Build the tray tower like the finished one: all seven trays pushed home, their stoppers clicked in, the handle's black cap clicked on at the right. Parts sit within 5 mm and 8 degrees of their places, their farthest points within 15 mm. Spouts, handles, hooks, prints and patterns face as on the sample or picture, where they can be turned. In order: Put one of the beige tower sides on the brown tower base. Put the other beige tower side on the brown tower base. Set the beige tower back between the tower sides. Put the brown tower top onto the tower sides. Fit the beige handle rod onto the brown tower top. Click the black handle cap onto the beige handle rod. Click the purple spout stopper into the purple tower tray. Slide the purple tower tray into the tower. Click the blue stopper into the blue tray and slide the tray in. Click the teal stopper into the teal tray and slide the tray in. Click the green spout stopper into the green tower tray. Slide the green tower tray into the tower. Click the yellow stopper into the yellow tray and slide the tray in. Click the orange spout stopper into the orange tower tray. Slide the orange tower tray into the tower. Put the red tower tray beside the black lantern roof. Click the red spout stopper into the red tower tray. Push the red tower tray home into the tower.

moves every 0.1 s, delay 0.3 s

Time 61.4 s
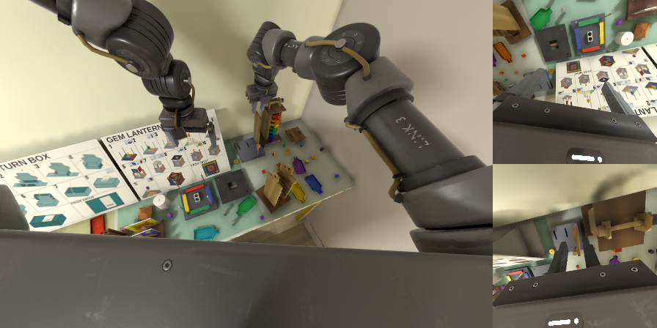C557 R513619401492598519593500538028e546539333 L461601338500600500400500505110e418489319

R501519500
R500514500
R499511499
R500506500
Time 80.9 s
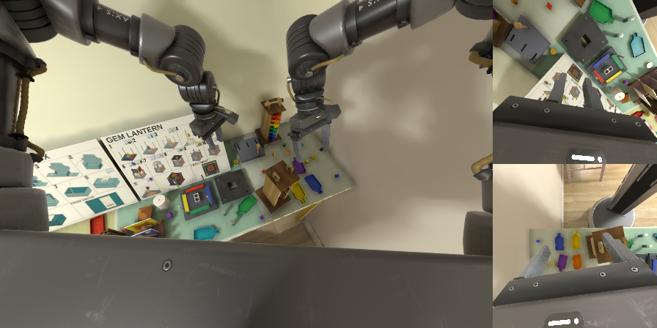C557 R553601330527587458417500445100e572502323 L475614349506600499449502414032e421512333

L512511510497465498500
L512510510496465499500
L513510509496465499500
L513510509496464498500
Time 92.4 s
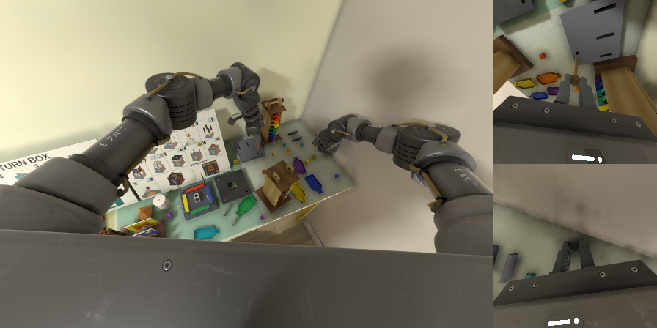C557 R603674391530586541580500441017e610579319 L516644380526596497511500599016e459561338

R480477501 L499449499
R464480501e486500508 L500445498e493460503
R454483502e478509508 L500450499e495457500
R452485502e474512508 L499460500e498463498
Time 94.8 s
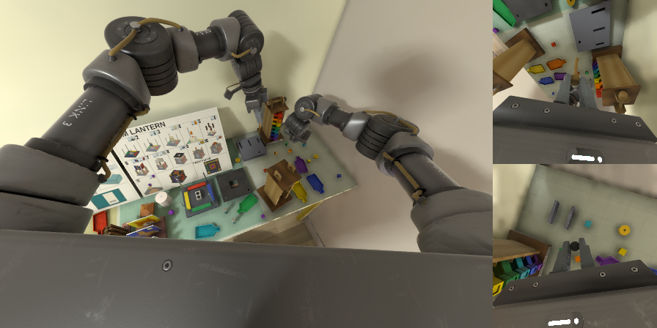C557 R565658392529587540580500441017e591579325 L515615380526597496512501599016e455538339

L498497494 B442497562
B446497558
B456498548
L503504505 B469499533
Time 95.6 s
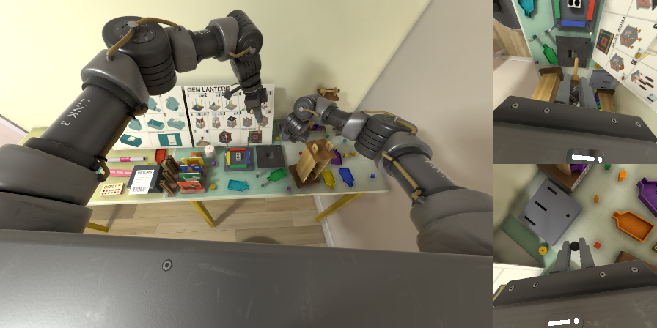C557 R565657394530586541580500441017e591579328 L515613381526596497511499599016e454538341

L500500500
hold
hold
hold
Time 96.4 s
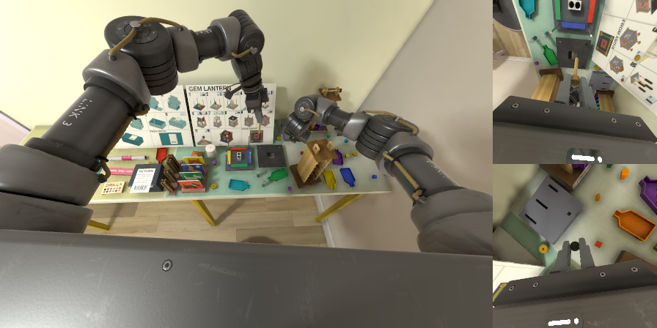C557 R565657393530586541580500441017e590579327 L515614380526597497511500599016e454538339

R500457499488469495500e515457506
R500459500489467495500e513448506
R501462500489466496500e510447504
R500463500489466497500e509449501
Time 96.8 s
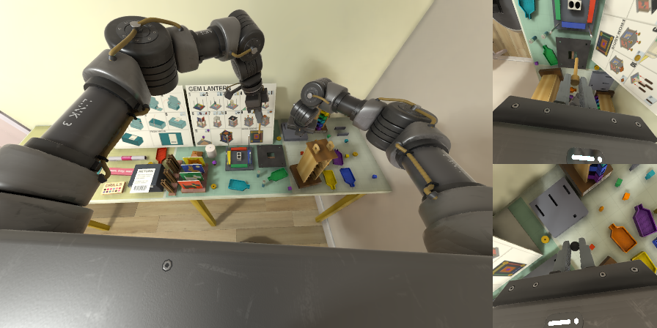C557 R565641393521590537596489474017e595566329 L515614380526597497511500599016e454538339

R500464499491466497500e507458499
R500466499493466497500e509469496
R500468500494465498500e509475495
R500468501495465499500e507474495
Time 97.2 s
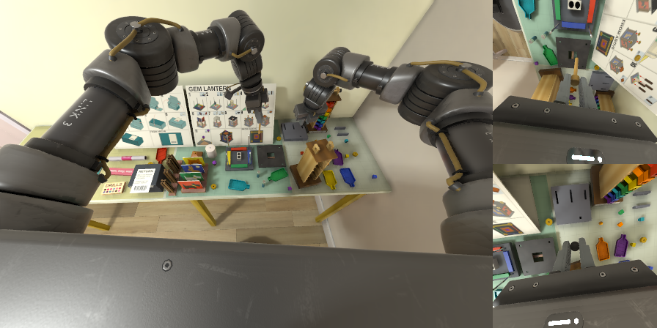C557 R565628393510594532597483519017e599550329 L515614380526597497511500599016e454538339

R500469500496465499500e503470495
R500469500497465499500e501470495
R500469500498464500500
R500471500499465500500
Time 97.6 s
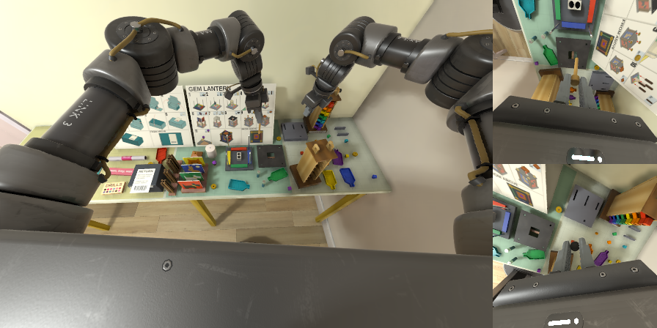C557 R565614393498597526574484565017e602538328 L515614380525597497511500599016e454538339

R501472500501465501500
R500472500502465502500
R500471499503465502500
R501472498504465502500
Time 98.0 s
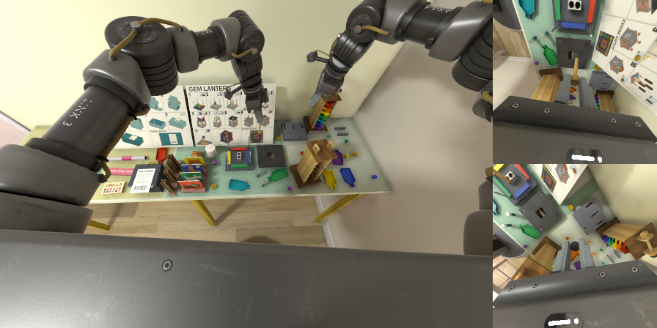C557 R565601393486597519531486594017e603527326 L515614380526597497511500599016e454538339

R502473496504465503500
R504475491505465504500
R507477487507465505500
R510482482508466505500
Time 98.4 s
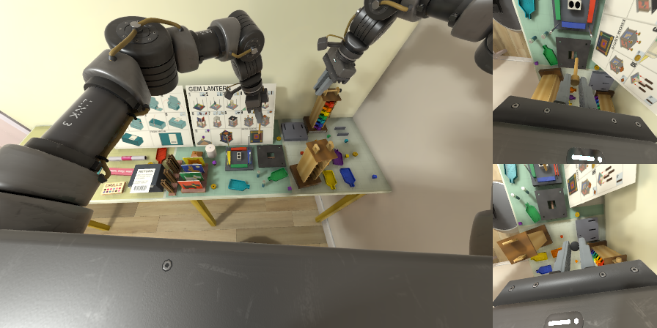C557 R566589393474596514481481596017e603519323 L515614380526597497511500599016e454538339

R512487479509466506500
R513492477510467506500
R513495476511467507500
R513498475512467507500
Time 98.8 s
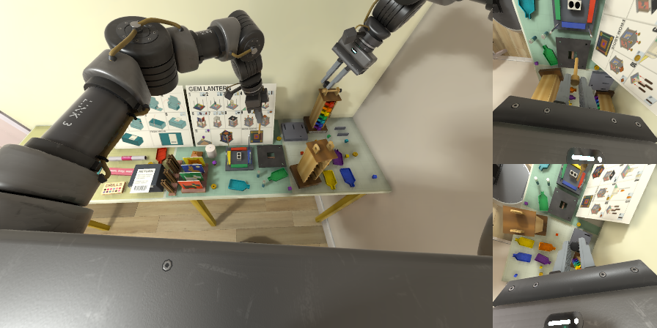C557 R569581387462592507439470573017e607513319 L515614380526597497511500599016e454538339

R514500475513467508500
R514500475514468509500
R514500475514470509500
R514500474515470509500
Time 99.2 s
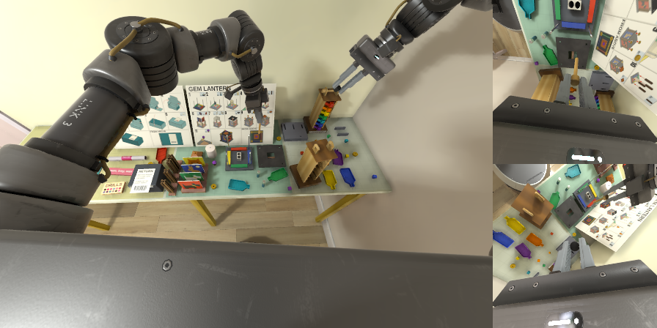C557 R575579375450586500416451524017e621512309 L515614380526597497511500599016e454538339

R514502474517470510500
R513505475518471511500e522512483
R513510475518472511500e521517485
R512517478519473511500e517520489
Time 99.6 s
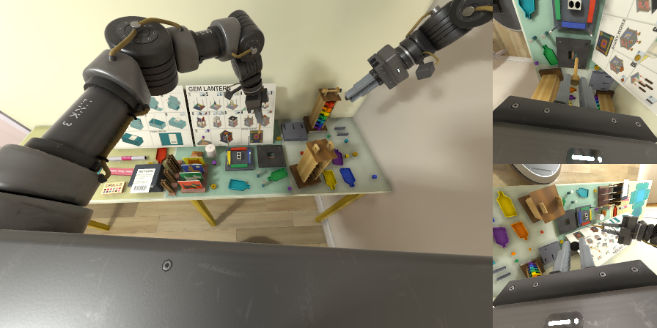C557 R581579366441580495422441481017e629513303 L515614380526597497511500599016e454538339

R510523483520473511500e514521493
R506529489521474512500e508524500
R503533494521475513500e505524504
R501535498522476513500
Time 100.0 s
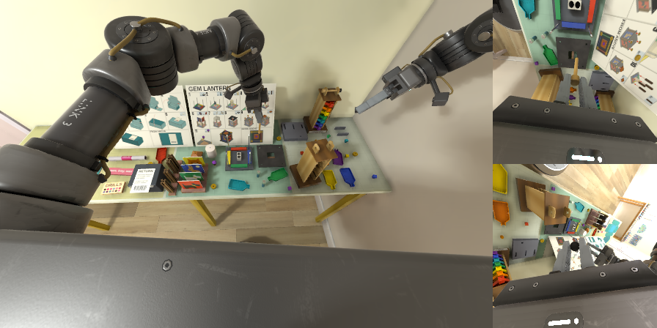C557 R586584356431572490449442437017e638519296 L515614380526597497511500599016e454538339

R500537499523477514500
R499540500524478514500
R500542500524480514500
R500539500522483513500
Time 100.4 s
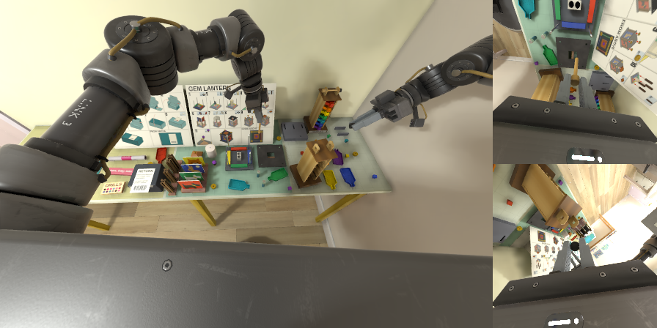C557 R587600353422560483492464407017e640531299 L515613380526597497511500599016e454538339

R500534499518486511500
R500520499511492506500
hold
hold
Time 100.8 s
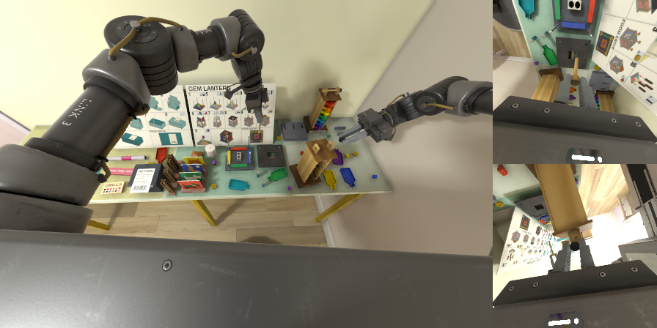C557 R587615353417552480520493402017e638540303 L515613380526597497511500599016e454538339

hold
R500500500
hold
R498493499 L502501497502505498500
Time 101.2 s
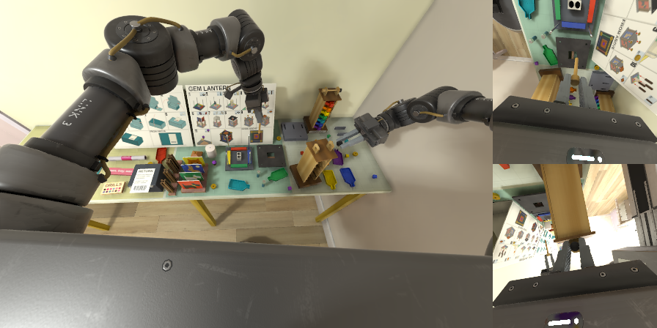C557 R587618353416550479524500403017e637544304 L515613380526597497511500599016e454538339

R494479495 L507501490506514494500
R487468487 L510500484511522491500
R479465478 L510500481514527489500
R473465473 L511501482516530488500
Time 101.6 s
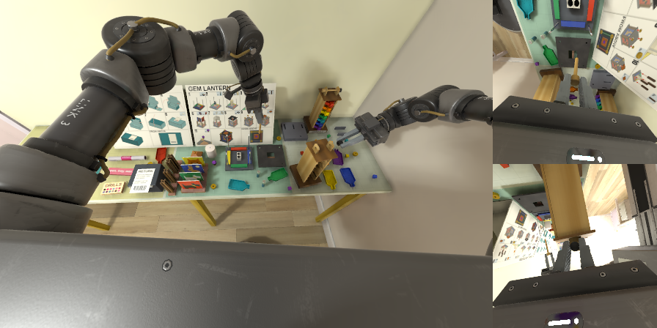C557 R586615352416550479524500403017e638542302 L516614378529596498521495598016e450538340

R472465473 L511502483517530489500
R475468475 L511501485518529489500
R479473479 L510501486519528490500
R485482485 L509502486521527490500e477506499
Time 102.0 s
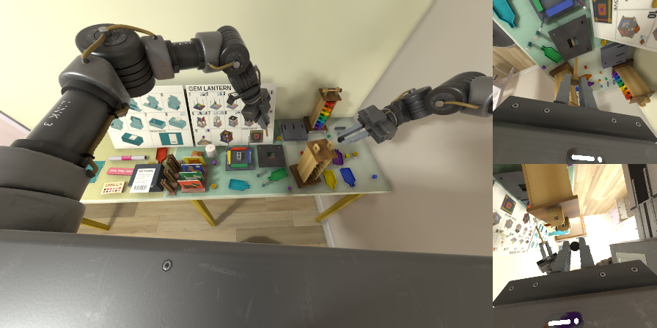C557 R578602344416551480524500403017e644536295 L521614372542591504552472581016e440541341

R493491493 L509502486522526490500e478507499
R498498499e501502499 L509501487523525491500
L509502488524524492500
L509502488526523492500
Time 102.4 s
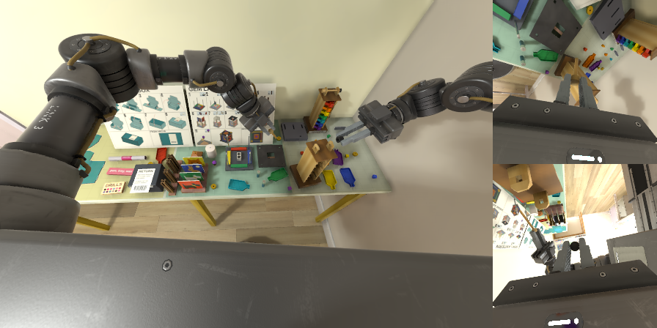C557 R570593336416550479524500403017e648533287 L525615366558581509572444542016e429544341

L509500487527523492500
L509501486528522493500
L508501486529520493500
L509501486529519493500e491517497
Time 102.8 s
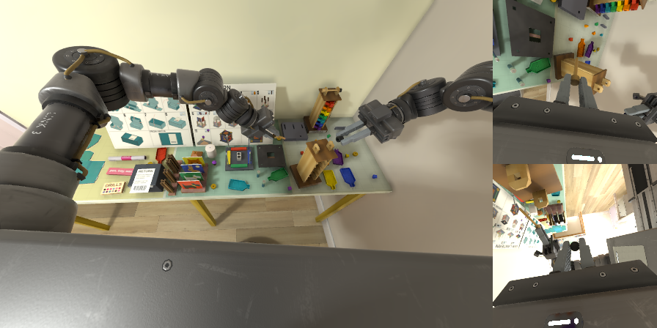C557 R570592336416550479524500403017e648533287 L529616361571569514571429493016e421549340

L510502486530518493500e494518497
L510502486531517494500
L510501485532515494500
L510501484533514495500
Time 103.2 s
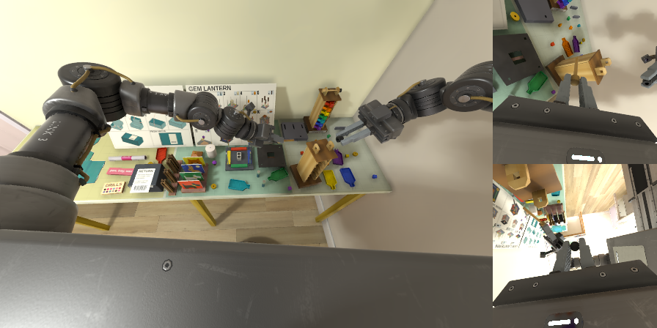C557 R570592336416550479524500403017e648533287 L533616355582555518555437445016e417556339

L511502483534513495500
L512502483532511495500
L511502484527508496500e508522496
L508502488519505497500
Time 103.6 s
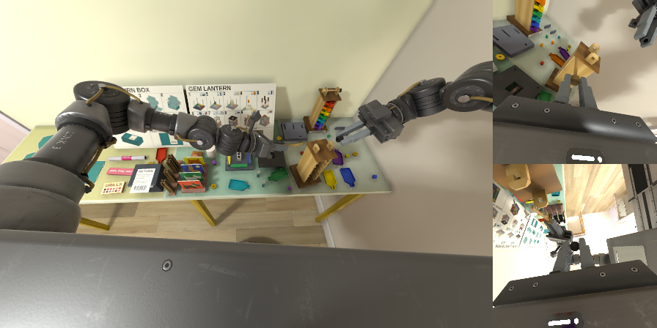C557 R570592336416550479524500403017e648533287 L538617347591536522532474409016e416568337

L504500493510502499500
L501500498503501500500
hold
hold
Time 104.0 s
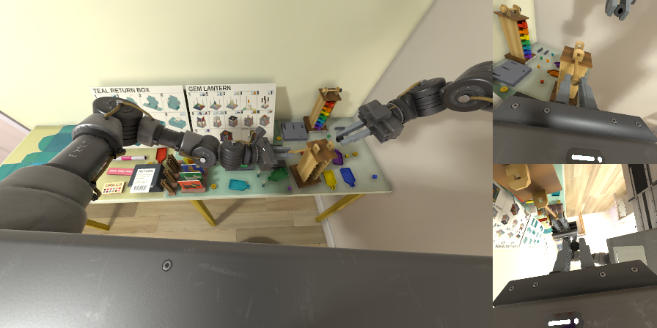C557 R570592336416550479524500403017e648533287 L542618343594526523524499403016e418574336

hold
hold
R501500499 L501499499
hold
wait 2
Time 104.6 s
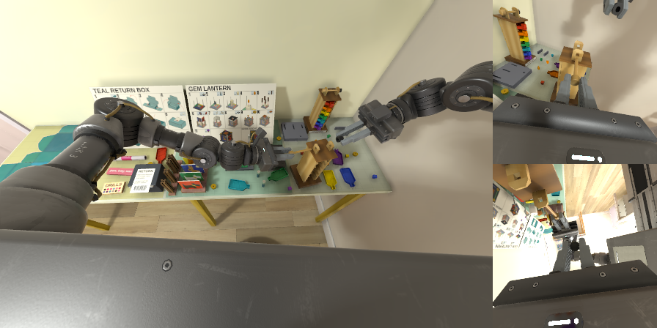C557 R570592336416550479524500403017e648533287 L542618343594526523524500403016e419575336

R508510508
R517520517
R523528523
R526532526
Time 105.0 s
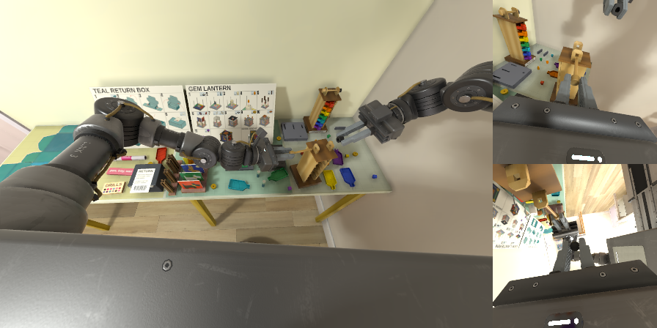C557 R571593336416550479524500403017e648533287 L542617342594526523524500403016e419575336

R526535527
R525535525 L500500500
R518533518
R511529511
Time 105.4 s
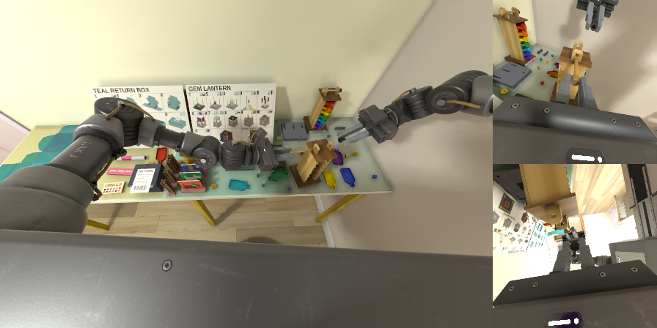C557 R581605346416550479524500403017e644536294 L542618342594526523524500403016e419575336

R505518505
hold
hold
hold
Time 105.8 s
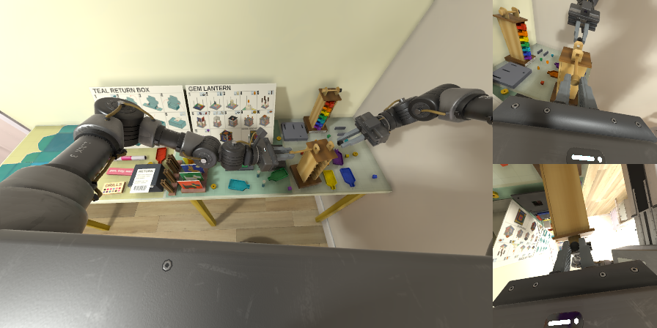C557 R588619353416550479524500403017e637545304 L542618342594526523524500403016e419575335

hold
hold
R492500499 L505498502500500501500
R485499497 L510497503499501502500
R485499497 L509498503
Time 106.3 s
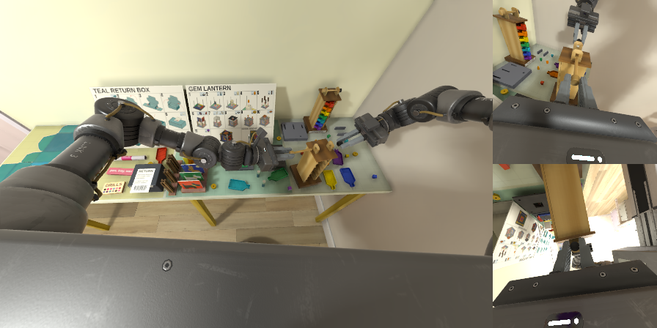C557 R588619353416550479524500403017e637545304 L542618342594526523524500403016e419575336

R489499498 L506501502
R493499498 L504502501
L503502500
R500500500 L503501500
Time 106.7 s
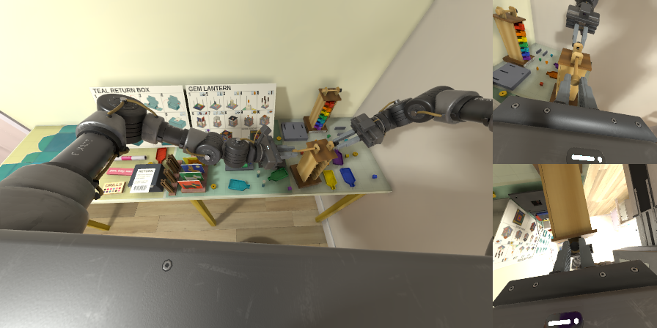C557 R583618352416550479524500403017e637545304 L545617344593528522523500403016e422573337

L504500501
L503499501
hold
hold
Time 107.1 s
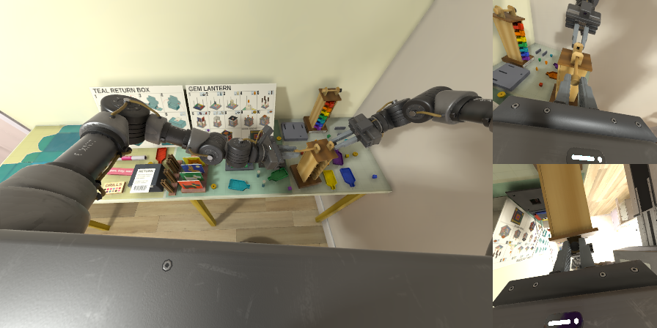C557 R582618352416550479524500403017e638545303 L547617344593528522523500403016e424574337

hold
L508500501
L516500503
L520500504
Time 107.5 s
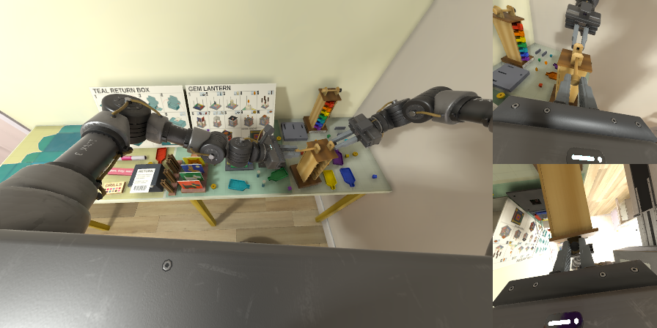C557 R582618352416550479524500403017e638545303 L547617344593528522523500403016e424573337

L519500505
L516499504
L513499503
L509500502
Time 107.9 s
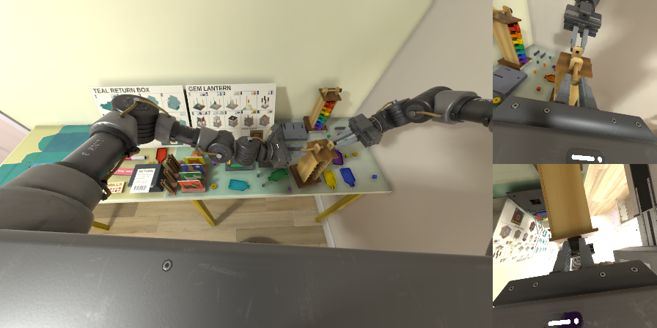C557 R582618352416550479524500403017e637545303 L555617346593528522523500403016e431574337

L507500502
L506500502
L505499501
L503499500
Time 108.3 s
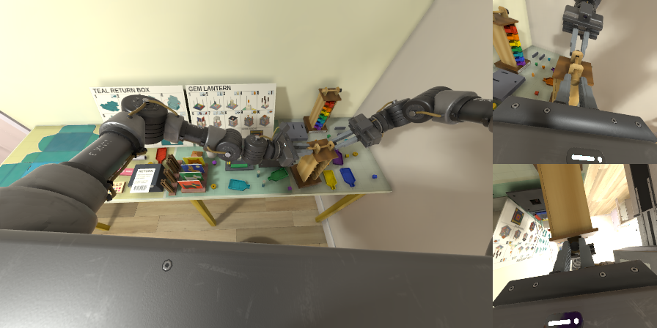C557 R582618352416550479524500403017e638545303 L559617347593528522523500403016e435574338

hold
hold
hold
L501500501
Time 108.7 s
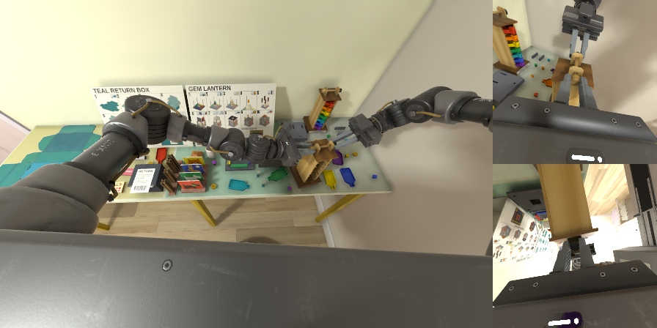C557 R582618352416550479524500403017e637545303 L561617347593528522523500403016e437574338

L503500501
R499501500 L503500501
L502500500
L502500500
L502499500
hold
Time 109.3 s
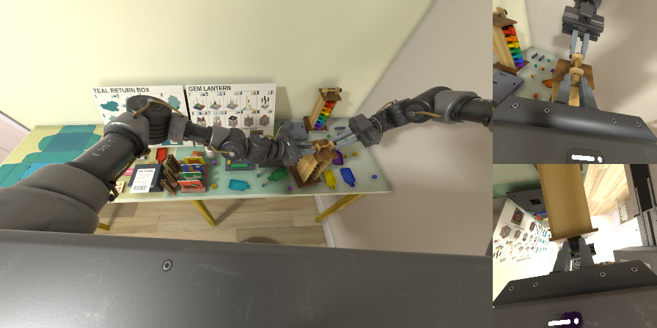C557 R581619352416550479524500403017e637545304 L562617348593528522523500403016e438575338

hold
hold
R498500499 L503500501
R496500498 L506500501
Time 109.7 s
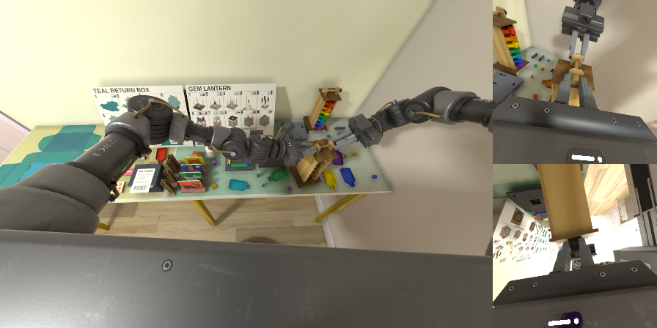C557 R581619352416550479524500403017e637545303 L562617348593528522523500403016e438574337

R495500498 L507500501e508498500
R492499498 L508499502e510498500
L508499502e509500500
Le506501500
hold
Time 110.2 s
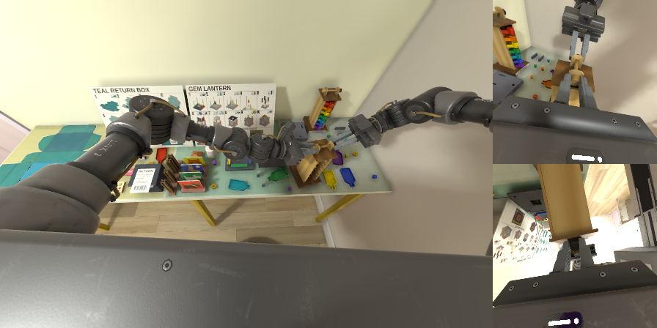C557 R581619352416551480523500403017e638545303 L563618348593528522523500403017e440574338

hold
R496500498 L502499500
R499500499500499501510 L500499499500500499510
R500501499500500501508 L499500499500500499508
hold
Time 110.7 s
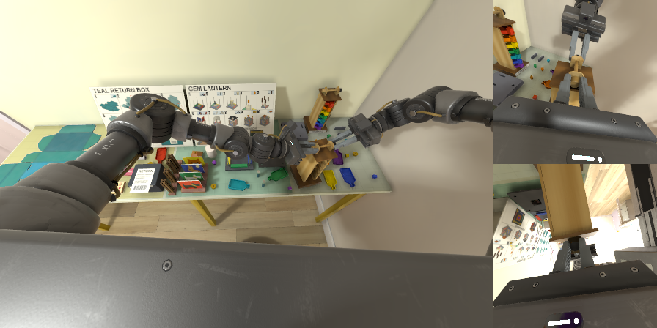C557 R581618352416551480523500403017e638544303 L564617348593529522523500403016e440573338

hold
hold
hold
R507495502 L490497498
